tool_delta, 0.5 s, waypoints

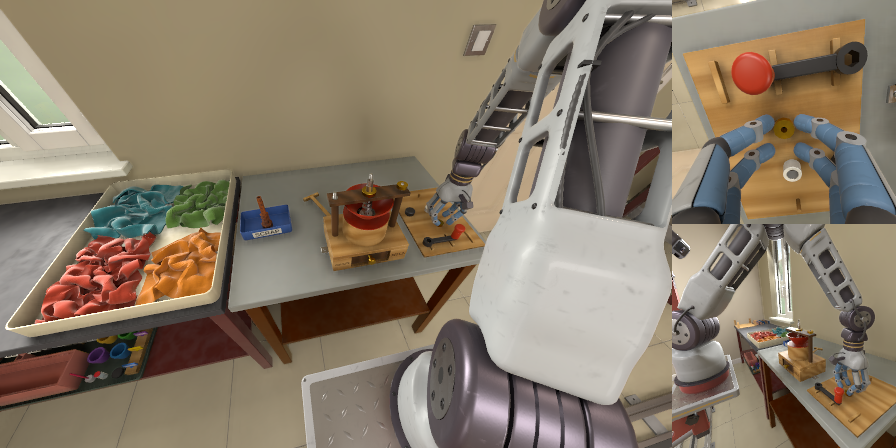R 350 539 531, 1 100 0, -100 1 -7, 21, tips 19 -18 147, 18 19 147, -18 19 147, -18 -19 147. Camera 583, 0 73 68, 100 0 0

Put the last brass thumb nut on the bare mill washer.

R500500521500500500481t500512500i500491500m500491500r500509500
